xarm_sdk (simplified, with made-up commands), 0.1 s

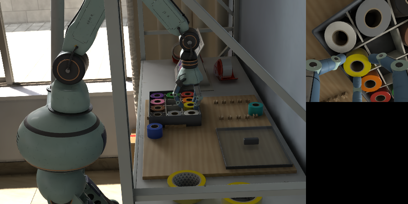R 402 -82 62, 0 0 -100, -34 94 0, 49, tips 0 -32 146, 28 17 146, -28 17 146. Base. Camera -1 -1599 736, 15 91 -39, 98 -19 -5
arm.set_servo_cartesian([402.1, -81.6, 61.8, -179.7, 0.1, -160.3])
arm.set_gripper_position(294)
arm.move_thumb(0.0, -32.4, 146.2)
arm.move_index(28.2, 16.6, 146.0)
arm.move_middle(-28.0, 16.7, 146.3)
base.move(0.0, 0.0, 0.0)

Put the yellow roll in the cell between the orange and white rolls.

arm.set_servo_cartesian([402.1, -81.5, 62.0, -179.7, 0.1, -160.3])
arm.set_gripper_position(301)
arm.move_thumb(0.0, -34.5, 146.2)
arm.move_index(30.3, 17.1, 146.0)
arm.move_middle(-30.0, 17.2, 146.3)
base.move(-0.1, -0.1, 0.0)
